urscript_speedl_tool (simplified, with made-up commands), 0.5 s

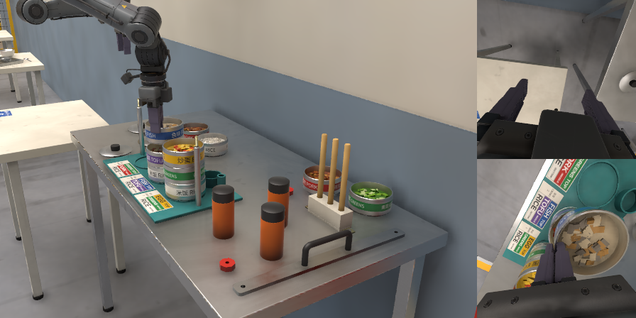R -226 405 1224, 0 100 0, 25 0 97, 6. L -501 324 2063, 0 100 0, 46 0 -89, 94. Base. Camera 583, 0 38 93, 100 0 0

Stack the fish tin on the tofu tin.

right: speedl(in_tool([-0.007, -0.029, -0.001, 0.00, 0.00, 0.00]), a=5)
right: rq_move(255)
left: speedl(in_tool([0.000, 0.000, 0.000, 0.00, 0.00, 0.00]), a=5)
left: rq_move(0)
set_base([0.000, 0.000, 0.000])
